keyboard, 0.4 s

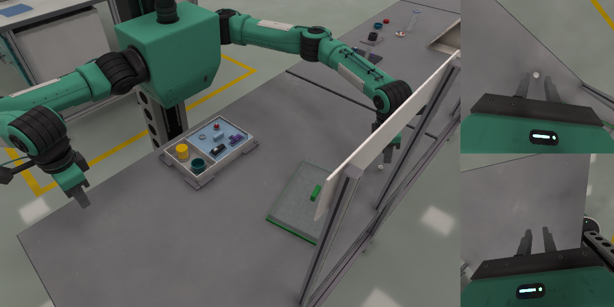R -360 565 422, 0 100 0, -70 0 71, 23. L 456 676 648, 23 97 -6, -26 0 -97, 32. Base. Camera 749, -2 71 70, 100 3 0

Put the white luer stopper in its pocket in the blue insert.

L> f33
